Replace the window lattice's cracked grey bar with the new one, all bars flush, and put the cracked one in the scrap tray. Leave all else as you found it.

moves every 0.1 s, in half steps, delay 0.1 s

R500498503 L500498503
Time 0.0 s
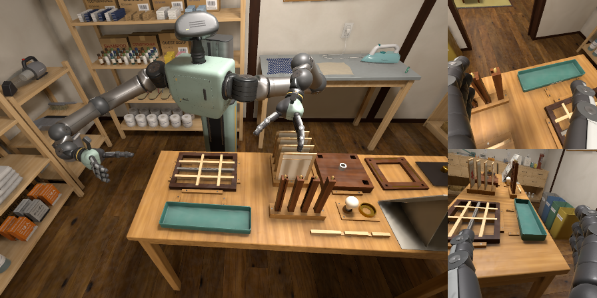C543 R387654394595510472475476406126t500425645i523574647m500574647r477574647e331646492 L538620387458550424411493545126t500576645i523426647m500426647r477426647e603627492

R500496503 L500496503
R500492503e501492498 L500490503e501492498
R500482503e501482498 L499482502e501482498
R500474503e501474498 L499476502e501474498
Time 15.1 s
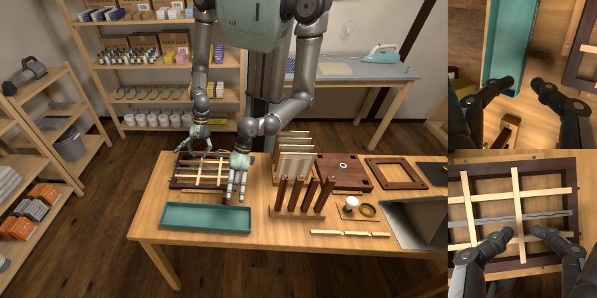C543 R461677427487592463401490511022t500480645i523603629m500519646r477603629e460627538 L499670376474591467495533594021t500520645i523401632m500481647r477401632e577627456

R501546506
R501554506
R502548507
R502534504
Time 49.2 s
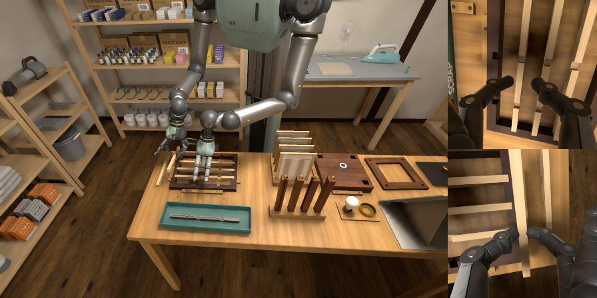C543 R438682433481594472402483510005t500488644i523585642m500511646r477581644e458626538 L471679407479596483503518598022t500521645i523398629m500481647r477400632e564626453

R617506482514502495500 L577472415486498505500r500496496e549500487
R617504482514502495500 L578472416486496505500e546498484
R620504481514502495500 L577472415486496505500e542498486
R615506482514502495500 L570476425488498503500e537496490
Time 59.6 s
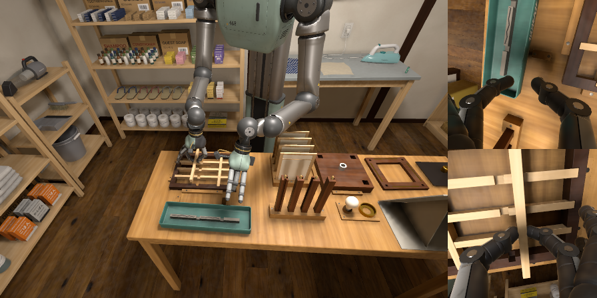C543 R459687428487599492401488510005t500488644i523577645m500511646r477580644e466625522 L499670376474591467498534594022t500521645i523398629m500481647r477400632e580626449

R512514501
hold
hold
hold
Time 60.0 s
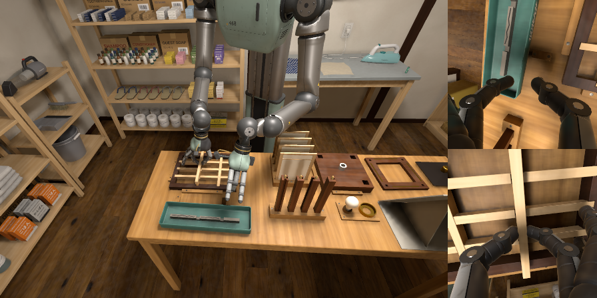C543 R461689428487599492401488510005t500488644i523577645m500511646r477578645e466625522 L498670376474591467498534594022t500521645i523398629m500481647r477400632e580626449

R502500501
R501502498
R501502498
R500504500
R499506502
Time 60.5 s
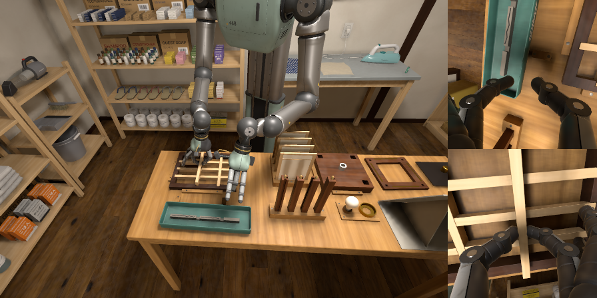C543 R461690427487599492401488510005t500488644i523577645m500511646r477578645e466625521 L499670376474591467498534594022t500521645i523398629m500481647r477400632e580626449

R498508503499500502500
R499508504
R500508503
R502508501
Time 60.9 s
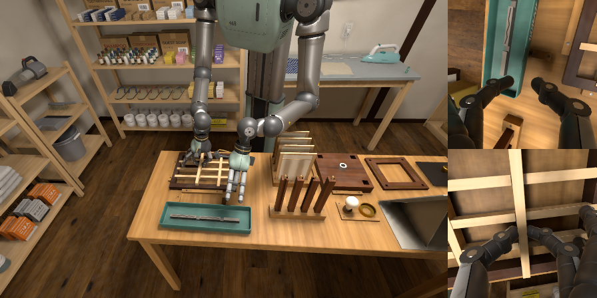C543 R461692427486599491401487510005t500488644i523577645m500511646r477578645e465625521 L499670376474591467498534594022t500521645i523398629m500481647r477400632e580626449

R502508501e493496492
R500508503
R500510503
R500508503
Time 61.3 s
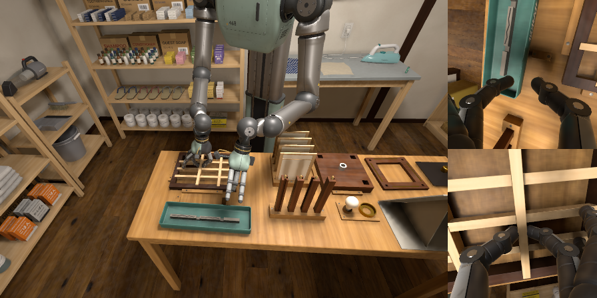C543 R461694427486599491401487510005t500488644i523577645m500511646r477578645e464625520 L498670376474591467498533594022t500521645i523398629m500481647r477400632e580625449

hold
hold
R499504502t500512495m500480491
Rt500500501m500499500r500499500
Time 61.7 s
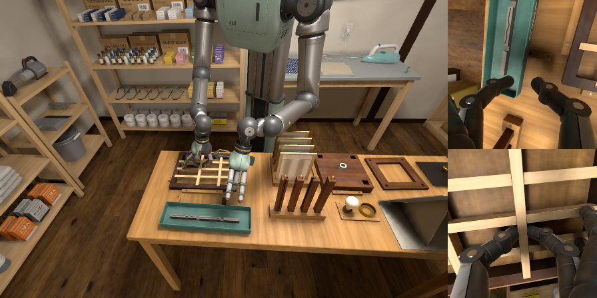C543 R461694427486599491401487510005t500488644i523577645m500511646r477579644e464624520 L499670376474591467498534594022t500521645i523398629m500481647r477400632e580625449

Rt500499500m500501500r500499500
Rr500499500
Rt500500499m500500499r500499501
Rt500499499i500502499m500500499r500500501
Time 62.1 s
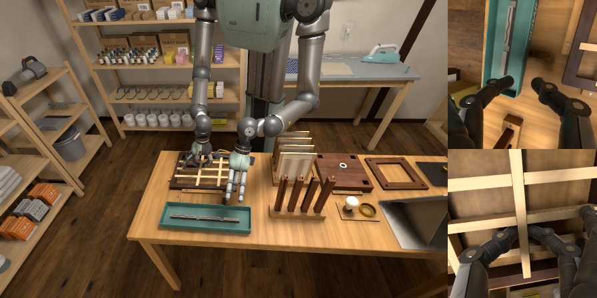C543 R461695427486599491401486510010t500486644i523578645m500514646r477581643e464624520 L499670376474591467498534594022t500521645i523398629m500481647r477400632e580625449

Rt500495500i500503499m500504500r500501500
Rt500495500m500505500r500501500
Rt500497500m500504500
R499496504m500501500r500501500
R499482504
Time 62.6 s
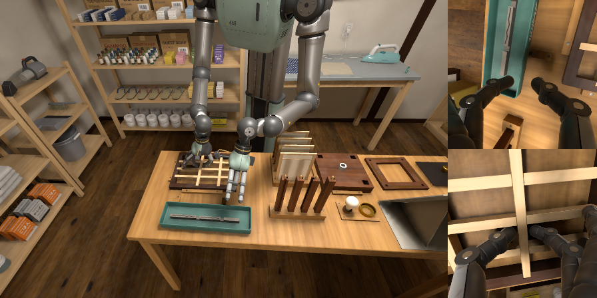C543 R461695427486599491401487510018t500482644i523581644m500518646r477583643e464624520 L499670376474591467498534594022t500521645i523398629m500481647r477400632e580625449

R498466503
R495454506498500499500t500499500i500509495r500507495
R489448515496500499500t500498501i500514492m500501501r500512492
R477446525492498501500i500514492r500513491
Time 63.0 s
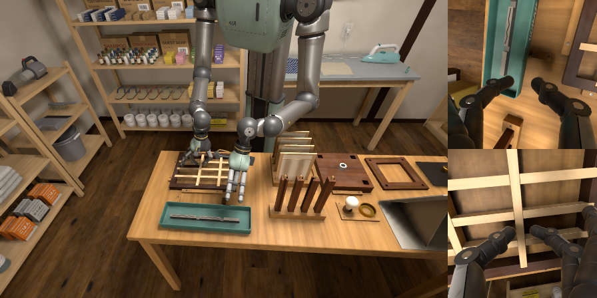C543 R460687428487599490401488510018t500481644i523585642m500517646r477586641e466626523 L498670376474591467498533594022t500521645i523398629m500481647r477400632e580625449

R463442537486498502500i500512492m500501500r500512491
R448436551480498503500i500509493r500508494
R439434560479498505500t500499500r500506496
R439434560479498505500
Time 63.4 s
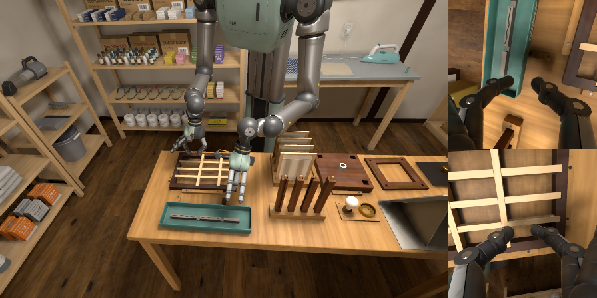C543 R451674436485597479401487510021t500480645i523600632m500518646r477600631e468628539 L498670376474591467498533594022t500521645i523398629m500481647r477400632e580625449

R442436556480498503500i500502498r500501499
R452444549483498503500
R462456539486498502500r500502498
R473470527490500503500i500502498
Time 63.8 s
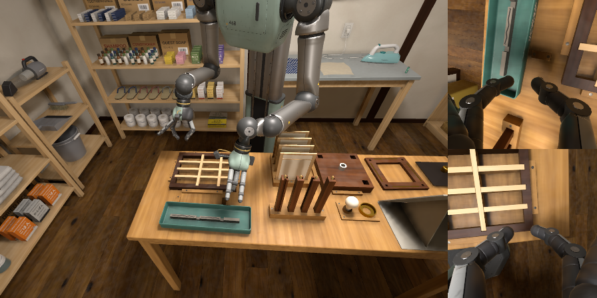C543 R440661447484592465401487510021t500479645i523601631m500519646r477600631e482628547 L498670376474591467498534594022t500521645i523398629m500481647r477400632e580625449

R483482517493500502500i500503497
R491492509
hold
hold
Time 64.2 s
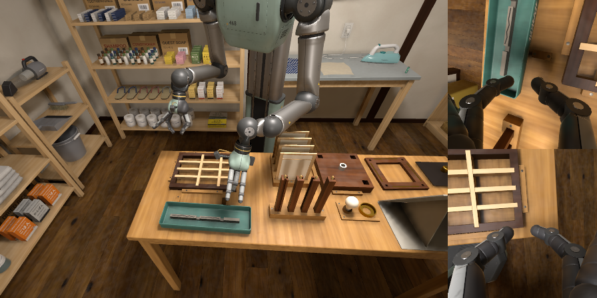C543 R436658449483591461401486510022t500479645i523601631m500519646r477601631e487628547 L498670376474591467498534594022t500521645i523398629m500481647r477400632e580625449

hold
hold
hold
hold
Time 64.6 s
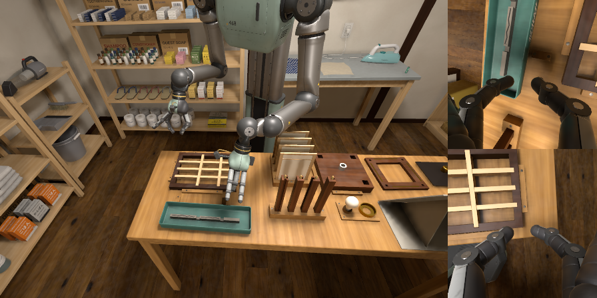C543 R436658449483591461401486510022t500479645i523600631m500519646r477601631e486628547 L498670376474591467498534594022t500521645i523398629m500481647r477400632e580625449

hold
hold
hold
hold
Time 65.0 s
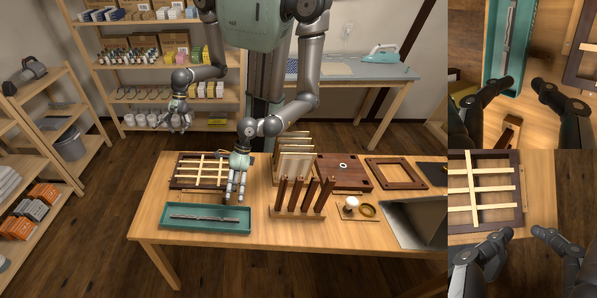C543 R436658449483591461401486510022t500479645i523600631m500519646r477601631e486628547 L498670376474591467498534594022t500521645i523398629m500481647r477400632e580625449

hold
hold
hold
hold
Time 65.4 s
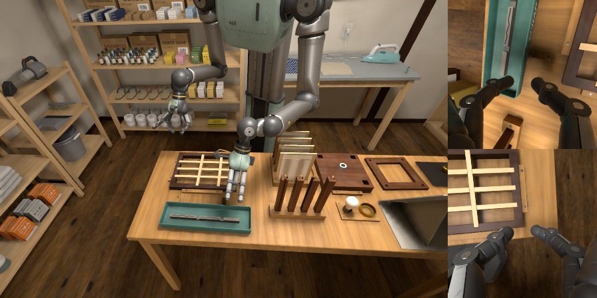C543 R436658449483591461401486510022t500479645i523600631m500519646r477601631e486628547 L498670376474591467498534594022t500521645i523398629m500481647r477400632e580625449

done
